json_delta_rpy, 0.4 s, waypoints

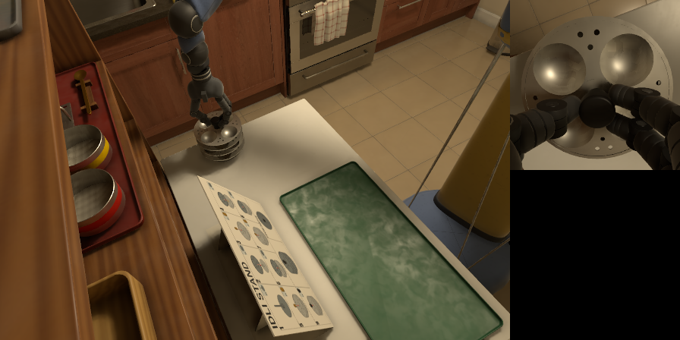R 671 -739 152, 0 0 -100, -79 62 0, 23, tips 0 -24 176, 15 22 178, -15 21 177. Camera 1028 28 912, -33 -52 -79, -76 64 -11

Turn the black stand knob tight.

{"arm": {"position": {"x": -2.6, "y": -3.0, "z": -0.1}, "rotation": {"roll": 0.0, "pitch": 0.0, "yaw": -40.1}, "grip": 0.05, "thumb": {"thumb_x": 0.0, "thumb_y": 13.4, "thumb_z": -5.4}, "index": {"index_x": 0.0, "index_y": -11.8, "index_z": -3.8}, "middle": {"middle_x": 0.0, "middle_y": -9.7, "middle_z": -3.2}}}
